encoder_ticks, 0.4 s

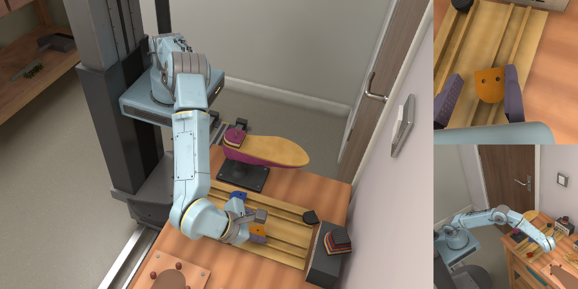R joints 52 62 -11 65 44 85 35, 551 -480 867, 69 38 -61, 48 -88 0, 55. Torso joints 468. Base. Camera 630 -936 1635, -27 65 -71, 92 39 1
2637,2748,1919,2786,2550,3017,2443,55,468,0,0,2048

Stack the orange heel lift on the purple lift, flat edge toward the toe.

2639,2763,1923,2785,2557,3007,2434,55,468,0,0,2048
